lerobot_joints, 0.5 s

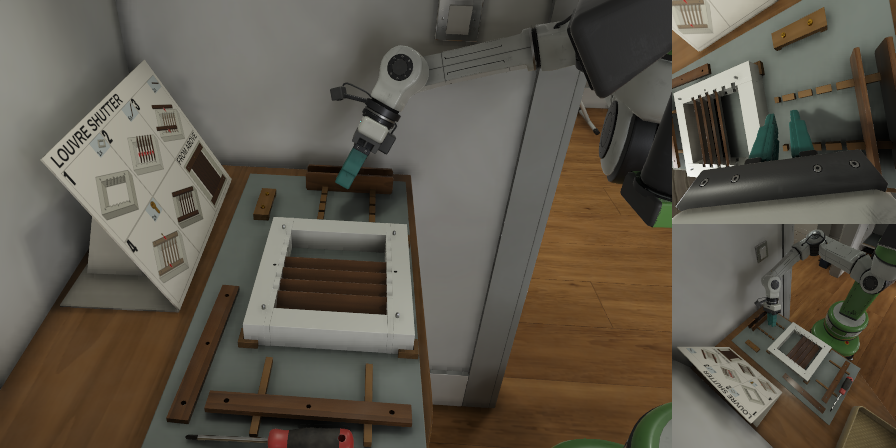R joints 109 93 -109 95 -62 51 -19, 661 -367 99, 46 25 -85, -8 -94 -32, 20. Torso joints 361. Base. Camera 706 558 617, -3 -83 -56, -100 2 2
{"j1.pos": 109.0, "j2.pos": 92.7, "j3.pos": -108.6, "j4.pos": 95.3, "j5.pos": -61.6, "j6.pos": 50.6, "j7.pos": -18.7, "grip.pos": 21, "t1.pos": 361.4, "forward.pos": 0.0, "left.pos": 0.0, "turn_left.pos": 0.0}

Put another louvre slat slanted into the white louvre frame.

{"j1.pos": 107.3, "j2.pos": 97.8, "j3.pos": -109.8, "j4.pos": 88.4, "j5.pos": -70.2, "j6.pos": 48.1, "j7.pos": -22.6, "grip.pos": 21, "t1.pos": 361.3, "forward.pos": 0.1, "left.pos": 0.0, "turn_left.pos": 0.0}
